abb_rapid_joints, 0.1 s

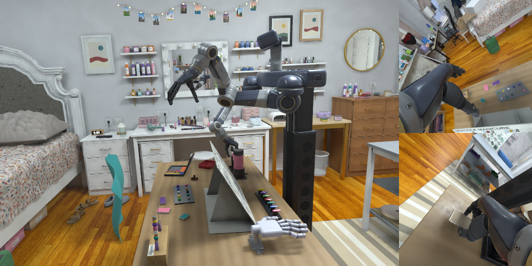R joints 83 81 -133 110 90 -82 -141, 172 -329 50, 0 0 -100, -99 17 0, 21, tips 15 22 124, 15 72 125, 7 44 65, -10 41 57, -21 41 52. L joints -36 98 46 77 -63 -105 -31, 569 168 487, 0 0 -100, -100 0 0, 96, tips 15 12 123, 21 -106 124, 4 -106 125, -13 -107 122, -28 -104 102. Torso joints 609. Base. Camera 765 1329 595, -21 -95 -21, -97 23 -5
T_ROB_R: MoveAbsJ [82.7,80.8,-132.5,110.4,89.9,-82.3,-140.7], vmax, fine, tool0;
T_ROB_R: g_MoveTo 20.8;
T_ROB_R: Set_thumb [14.8,22.0,124.2];
T_ROB_R: Set_index [14.9,71.8,125.3];
T_ROB_R: Set_middle [6.6,43.9,64.6];
T_ROB_R: Set_ring [-9.6,40.9,57.1];
T_ROB_R: Set_little [-21.4,40.5,52.4];
T_ROB_L: MoveAbsJ [-36.1,98.1,45.8,77.2,-63.3,-104.7,-30.7], vmax, fine, tool0;
T_ROB_L: g_MoveTo 96.0;
T_ROB_L: Set_thumb [15.1,12.0,123.1];
T_ROB_L: Set_index [21.1,-105.7,124.2];
T_ROB_L: Set_middle [4.0,-106.2,125.3];
T_ROB_L: Set_ring [-12.5,-106.9,121.5];
T_ROB_L: Set_little [-28.1,-104.4,102.2];
Set_torso [609.1];
Set_base [0.0,0.0,0.0];

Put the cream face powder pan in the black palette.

T_ROB_R: MoveAbsJ [84.7,84.5,-123.9,104.0,101.0,-87.4,-142.3], vmax, fine, tool0;
T_ROB_R: g_MoveTo 6.0;
T_ROB_R: Set_thumb [15.2,30.3,122.8];
T_ROB_R: Set_index [16.0,62.8,123.4];
T_ROB_R: Set_middle [6.6,44.9,62.8];
T_ROB_R: Set_ring [-10.1,41.5,56.5];
T_ROB_R: Set_little [-21.0,40.6,52.3];
T_ROB_L: MoveAbsJ [-36.1,98.1,45.9,77.1,-63.3,-104.6,-30.6], vmax, fine, tool0;
Set_base [0.0,0.1,0.0];
